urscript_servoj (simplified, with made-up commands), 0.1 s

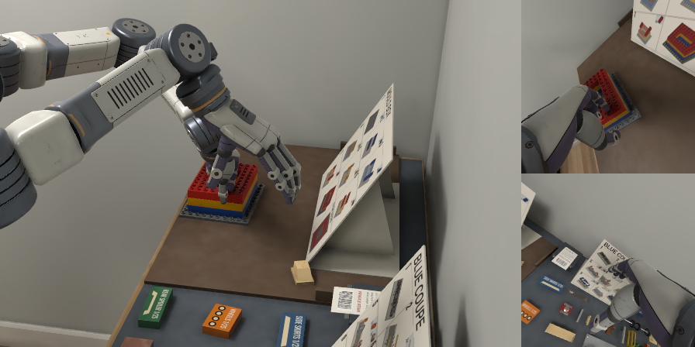R joints 106 26 -86 90 -109 85 -116, 622 -66 1223, 0 0 -100, 100 0 0, 96, tips 15 -12 123, 21 106 124, 4 106 125, -13 107 122, -28 104 102. L joints 80 62 -98 108 54 -101 135, 486 405 948, 0 0 -100, -5 -100 0, 27, tips 15 -17 124, 15 -75 125, 6 -43 74, -10 -41 63, -21 -39 58. Torso joints 764. Base. Camera 788 -1029 1742, -14 88 -45, 99 17 2
right: servoj([1.8533, 0.4597, -1.5015, 1.5735, -1.8954, 1.4792, -2.0245])
right: rq_move(0)
right: set_thumb([0.015, -0.012, 0.123])
right: set_index([0.021, 0.106, 0.124])
right: set_middle([0.004, 0.106, 0.125])
right: set_ring([-0.013, 0.107, 0.122])
right: set_little([-0.028, 0.104, 0.102])
left: servoj([1.3907, 1.0863, -1.7166, 1.8853, 0.9396, -1.7675, 2.3636])
left: rq_move(183)
left: set_thumb([0.015, -0.017, 0.124])
left: set_index([0.015, -0.075, 0.125])
left: set_middle([0.006, -0.043, 0.074])
left: set_ring([-0.010, -0.041, 0.063])
left: set_little([-0.021, -0.039, 0.058])
set_torso([0.764])
set_base([0.000, 0.000, 0.0000])

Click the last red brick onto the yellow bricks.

right: servoj([1.8503, 0.4498, -1.5038, 1.5571, -1.8964, 1.4758, -2.0306])
left: servoj([1.3580, 1.0726, -1.7252, 1.8528, 0.9232, -1.7305, 2.3665])
left: rq_move(181)
left: set_thumb([0.015, -0.016, 0.124])
left: set_index([0.015, -0.077, 0.125])
left: set_middle([0.006, -0.044, 0.074])
left: set_ring([-0.010, -0.041, 0.064])
left: set_little([-0.021, -0.039, 0.059])
set_base([0.000, 0.000, 0.0002])
